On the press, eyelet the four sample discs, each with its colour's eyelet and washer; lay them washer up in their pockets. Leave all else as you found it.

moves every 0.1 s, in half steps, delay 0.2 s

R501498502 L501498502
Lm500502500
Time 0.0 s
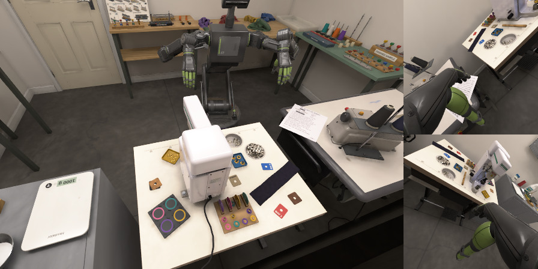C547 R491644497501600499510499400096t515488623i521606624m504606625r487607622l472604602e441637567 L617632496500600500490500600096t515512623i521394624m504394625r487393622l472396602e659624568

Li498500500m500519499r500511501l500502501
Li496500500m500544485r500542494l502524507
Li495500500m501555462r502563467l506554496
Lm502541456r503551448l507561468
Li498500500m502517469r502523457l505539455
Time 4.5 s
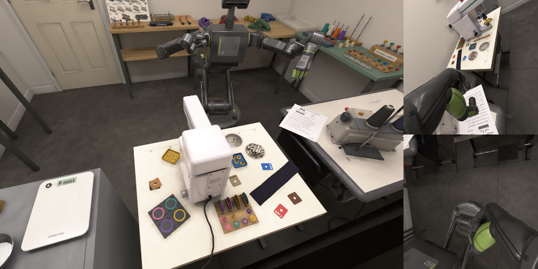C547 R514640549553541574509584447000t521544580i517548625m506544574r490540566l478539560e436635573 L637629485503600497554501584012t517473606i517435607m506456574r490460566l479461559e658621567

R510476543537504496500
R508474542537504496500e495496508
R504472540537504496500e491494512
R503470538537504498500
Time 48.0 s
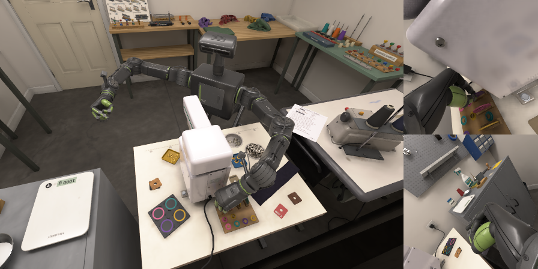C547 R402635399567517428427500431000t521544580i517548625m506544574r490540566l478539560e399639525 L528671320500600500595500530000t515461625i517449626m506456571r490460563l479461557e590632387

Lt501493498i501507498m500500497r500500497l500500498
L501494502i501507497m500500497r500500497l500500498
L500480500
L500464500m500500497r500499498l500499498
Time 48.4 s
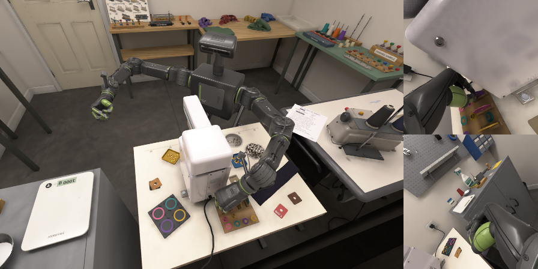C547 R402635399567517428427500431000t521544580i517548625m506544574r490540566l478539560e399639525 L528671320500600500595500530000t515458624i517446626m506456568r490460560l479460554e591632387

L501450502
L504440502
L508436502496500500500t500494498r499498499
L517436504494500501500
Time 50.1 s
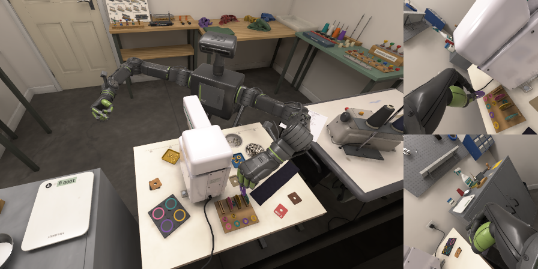C547 R402635399567517428427500431000t521544580i517548625m506544574r490540566l478539560e399639525 L542635322494598482595511528000t515458624i517446625m506456565r490458557l478459552e602619395

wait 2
B498499503
B494497513
B489494527
B483490541
L501496506 B478487553
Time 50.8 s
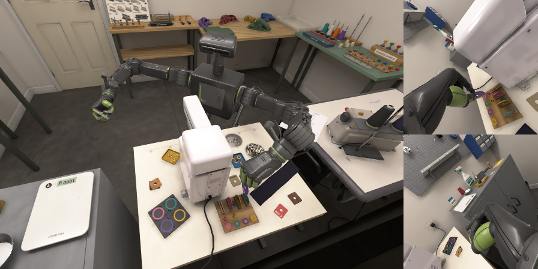C547 R404635397569517430429500430000t521544580i517548625m506544574r490540566l478539560e398639524 L546635324495598482594511531000t515458624i517446625m506456565r490458557l478459552e603619397

Lt502494498 B474485562
B472483568
B470482572
B470482573
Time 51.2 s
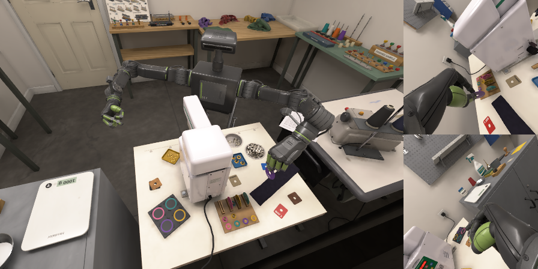C547 R422635390580517442442499419000t521544580i517548625m506544574r490540566l478539560e395639515 L574635341498598481588511546000t515458624i517446625m506456565r490458557l478459552e617619420

B470482571
B473483567
B476485559
B480488548
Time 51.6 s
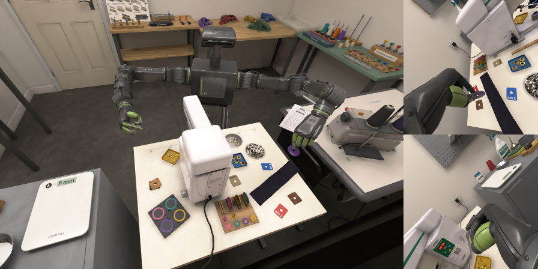C547 R446635384591517461461500408000t521544580i517548625m506544574r490540566l478539560e392639500 L605635370502598481576511564000t516458624i517446625m506456565r490458557l478459552e630619455

B485492536
B491495522
hold
hold
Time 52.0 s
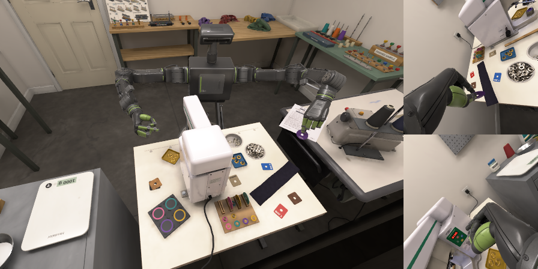C547 R461635383595517474473499404000t521544580i517548625m506544574r490540566l478539560e392639489 L620634390504598481567511574000t516458624i517446625m506456565r490458557l478459552e634619481

hold
hold
hold
hold
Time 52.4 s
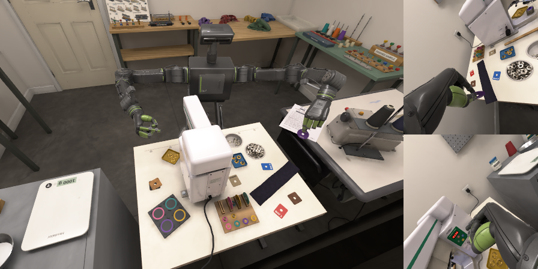C547 R461635382595517474474500403000t521544580i517548625m506544574r490540566l478539560e392639488 L621635390504598481566511574000t516458624i517446625m506456565r490458557l478459552e634619483

hold
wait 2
R501506502e500510500 L499508503e500510500
R499522503e500524500 L499522503e500524500
R499538503e500538500 L501538502e500538500
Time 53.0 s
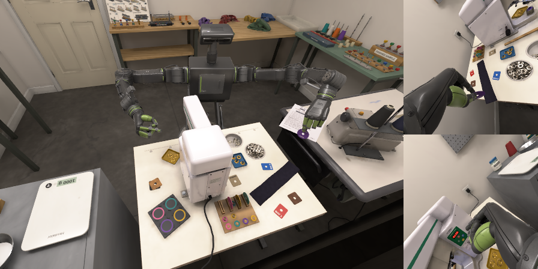C547 R461635382595517474474500403000t521544580i517548625m506544574r490540566l478539560e392639488 L621635391504598481566511574000t516458624i517446625m506456565r490458557l478459552e634619483

R499546503e500546500 L501548502e503546501
R501550502e500548500 L502550503e504548502
R501546502e500546500 L501546502e504548502
R501538502e500542500 L499538503e500542500
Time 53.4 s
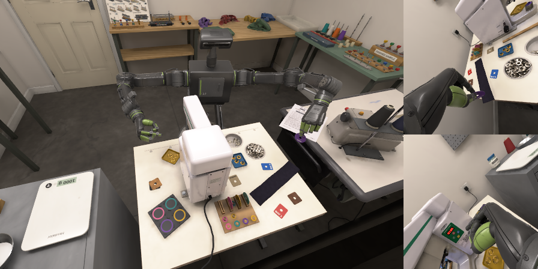C547 R461643383595517474474500403000t521544580i517548625m506544574r490540566l478539560e392646488 L621643391505598481566511574000t516458624i517446625m506456565r490458557l478459552e634627484

R499536503e500540500 L499536503e500540500
R501536502e500540500 L499536503e499540498
R501538502e500542500 L501538502e499540498
R501532502e500540500 L500532500e496538498
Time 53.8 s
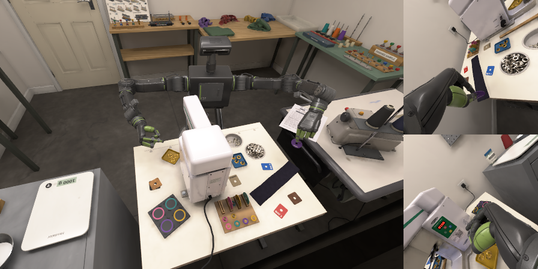C547 R461653383595517474474500403000t521544580i517548625m506544574r490540566l478539560e392656488 L621653391505598481566511574000t516458624i517446625m506456565r490458557l478459552e635637484

R499520503e500530500 L498518501e493528497
L499504503
hold
hold
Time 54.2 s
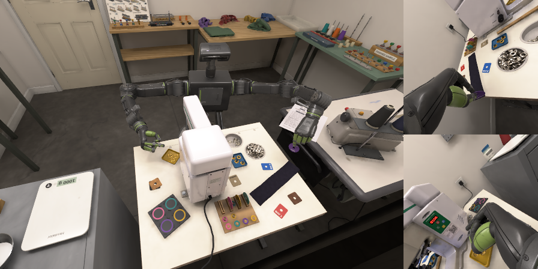C547 R461660383595517474474500403000t521544580i517548625m506544574r490540566l478539560e392664488 L620660391504598481566511574000t516458624i517446625m506456565r490458557l478459552e634645483

hold
hold
L481500507498498504500
L460500515493494507500
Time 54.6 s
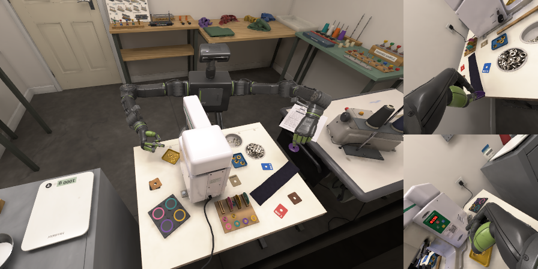C547 R461660383595517474474500403000t521544580i517548625m506544574r490540566l478539560e392664488 L621660391504598481566511574000t516458624i517446625m506456565r490458557l478459552e634645483

L437500523487490513500
L416500529485488517500
L405498533483486518500e529508546
L401498534481486519500e523502540
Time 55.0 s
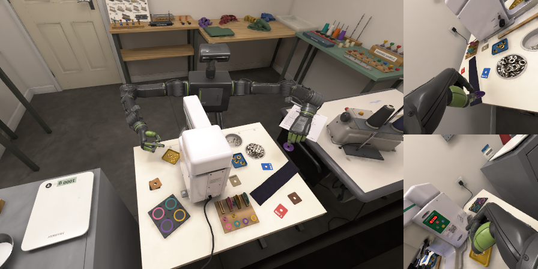C547 R461660383595517474474500403000t521544580i517548625m506544574r490540566l478539560e392664488 L612660393501597476562518576000t516458624i517446625m506456565r490458557l478459552e638647489

L399502535481486519500e516498533
L401502534482486521500
L401502534482486521500
L401502534484486519500
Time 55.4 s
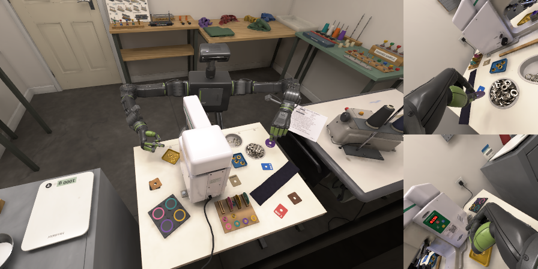C547 R461660383595517474474500403000t521544580i517548625m506544574r490540566l478539560e392664488 L591660398492592462550537578000t516458624i517446625m506456565r490458557l478459552e643647497

L401502534484486519500
L400500532482486521500
L401502531482484521500
L401502531481484519500
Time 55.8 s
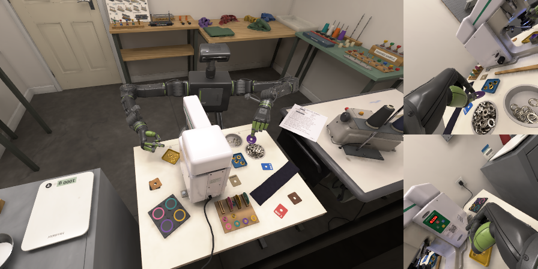C547 R461660383595517474474500403000t521544580i517548625m506544574r490540566l478539560e392664488 L569660405484585449536553577000t516458624i517446625m506456565r490458557l478459552e642645497

L401498531479484520500e445482431
L402498528480486522500e426478423
L400498529480486522500e410480417
L401500531481486519500e392482414
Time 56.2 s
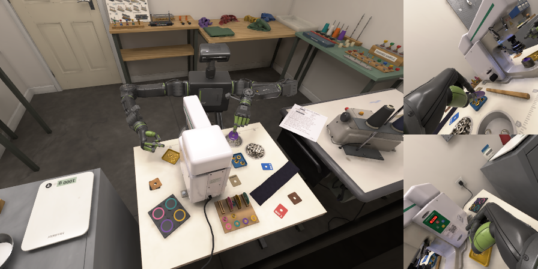C547 R461660383595517474474500403000t521544580i517548625m506544574r490540566l478539560e392664488 L546660411480574436519568571000t516458624i517446625m506456565r490458557l478459552e634643485

L403502530477486517500e376486419
L406504523475488516500e368494429
L418508516470494509500e382502446
R503496501 L430508508466500502500e401506463
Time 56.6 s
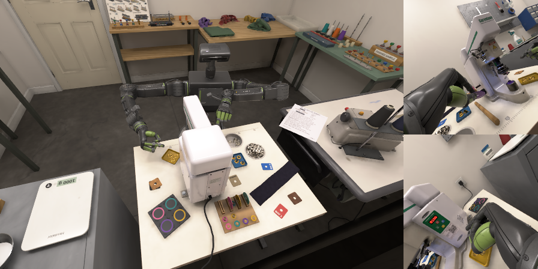C547 R461660383595517474474500403000t521544580i517548625m506544574r490540566l478539560e392664488 L524659416477560423502579561000t516458624i517446625m506456565r490458557l478459552e612639467

L442512501465504496500e419510475
L450512496465506493500e433508483
L457512491468506494500e444514486
L461512487472504494500e456528483
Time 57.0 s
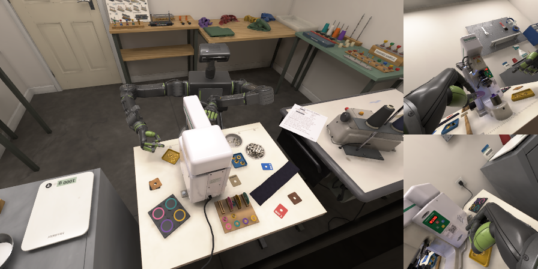C547 R461660383595517474474500403000t521544580i517548625m506544574r490540566l478539560e392664488 L507661418477539411499592540000t516458624i517446625m506456565r490458557l478459552e590640457

L470510479482504494500e478536483
L484504475492502498500
L497502483
L500500496
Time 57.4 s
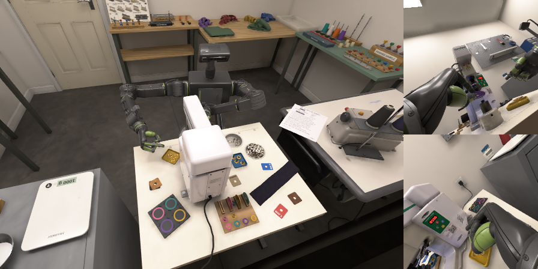C547 R461660383595517474474500403000t521544580i517548625m506544574r490540566l478539560e392664488 L498663414475522406505598522000t516458624i517446625m506456565r490458557l478459552e581645454

hold
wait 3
L503496501
hold
L503498501
